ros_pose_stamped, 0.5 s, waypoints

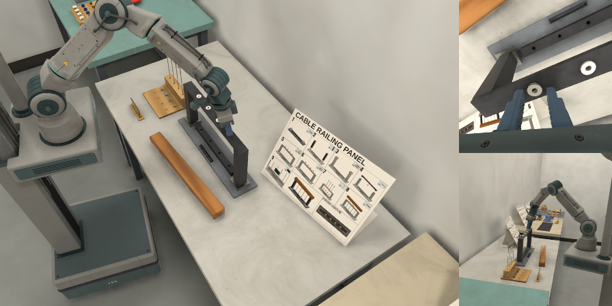R 626 -212 246, 18 -2 -98, 12 99 0, 29. Base. Camera 350 -1079 1220, 19 60 -77, 95 -31 0
pose: {position: {x: 0.6257, y: -0.2118, z: 0.2460}, orientation: {x: 0.059, y: 0.994, z: -0.006, w: 0.093}}
gripper: {position: 0.0291}
base: {forward: 0.0000, left: 0.0000, turn_left: 0.000}

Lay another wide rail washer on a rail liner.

pose: {position: {x: 0.5688, y: -0.1138, z: 0.2803}, orientation: {x: 0.056, y: 0.995, z: -0.005, w: 0.088}}
